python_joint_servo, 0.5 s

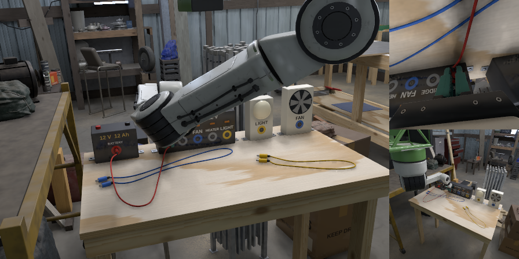R joints -56 58 76 68 -51 -62 -10, 965 168 871, 48 1 -88, -1 100 0, 12. Torso joints 480. Base. Camera -173 363 1318, 91 -23 -33, -26 -96 -5
arm.servo_j([-0.982, 1.018, 1.322, 1.195, -0.888, -1.083, -0.172])
arm.gripper.move(0.012)
torso.move(0.480)
base.move(0.000, 0.000, 0.000)

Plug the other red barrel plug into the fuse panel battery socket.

arm.servo_j([-0.956, 1.020, 1.305, 1.159, -0.877, -1.041, -0.161])
arm.gripper.move(0.000)
